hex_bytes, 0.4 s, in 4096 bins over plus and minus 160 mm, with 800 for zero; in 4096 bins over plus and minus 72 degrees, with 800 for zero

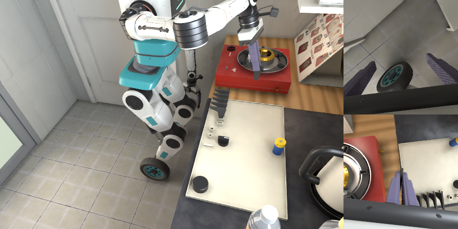R 290 553 813, 26 95 -17, -53 -1 -85, 5. L 52 1224 1382, -4 100 -5, 70 -1 -72, 128. Base. Camera 1512, -5 69 72, 100 8 0

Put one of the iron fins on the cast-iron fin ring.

9713807DB7C07FC8C1FFA800800800800800800000800800800
